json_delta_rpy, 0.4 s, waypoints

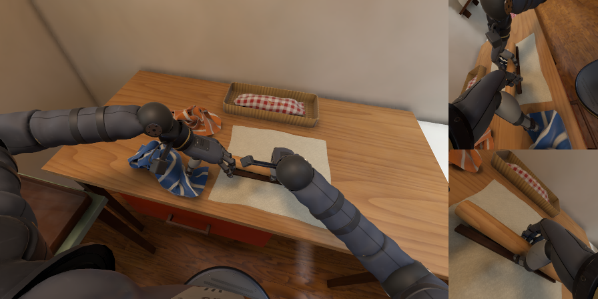R 483 -50 872, 7 1 -100, 100 1 7, 31, tips 16 24 124, 21 71 125, 4 70 125, -13 70 121, -27 67 109. L 389 132 931, 0 0 -100, -27 96 0, 96, tips 15 12 123, 21 -106 124, 4 -106 125, -12 -107 122, -28 -104 102. Base. Head 15 52. Camera 123 19 1408, 60 16 -79, 26 -97 0

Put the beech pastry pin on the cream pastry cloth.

{"right": {"position": {"x": -0.9, "y": -0.2, "z": -3.5}, "rotation": {"roll": -0.3, "pitch": -0.7, "yaw": 0.1}, "grip": 0.19, "thumb": {"thumb_x": 0.4, "thumb_y": 27.9, "thumb_z": -9.8}, "index": {"index_x": -0.1, "index_y": -15.7, "index_z": -4.3}, "middle": {"middle_x": 0.4, "middle_y": -8.9, "middle_z": -2.9}, "ring": {"ring_x": 0.4, "ring_y": -4.4, "ring_z": -1.1}, "little": {"little_x": -1.0, "little_y": -0.8, "little_z": -0.1}}, "left": {"position": {"x": -0.2, "y": -0.1, "z": 0.1}, "thumb": {"thumb_x": 0.6, "thumb_y": -0.5, "thumb_z": 0.5}, "index": {"index_x": 0.0, "index_y": -0.3, "index_z": 0.0}, "middle": {"middle_x": 0.0, "middle_y": -0.1, "middle_z": -0.2}, "ring": {"ring_x": 0.1, "ring_y": -0.2, "ring_z": -0.1}, "little": {"little_x": 0.3, "little_y": 0.3, "little_z": 0.2}}}
